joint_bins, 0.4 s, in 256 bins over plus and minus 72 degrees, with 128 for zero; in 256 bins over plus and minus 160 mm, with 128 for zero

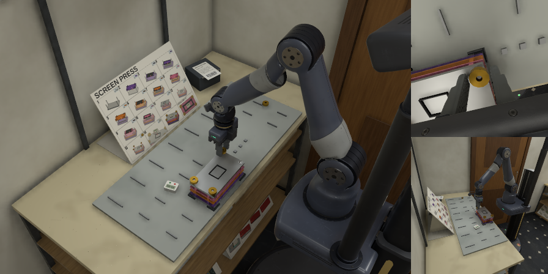R joints -3 34 102 0 44 3, 452 23 103, 0 0 -100, 1 -100 0, 33. Torso joints 556. Base. Camera -94 852 1153, 42 -57 -71, -80 -60 -1

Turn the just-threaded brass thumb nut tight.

128 128 128 127 127 44 77 128 128 128 128
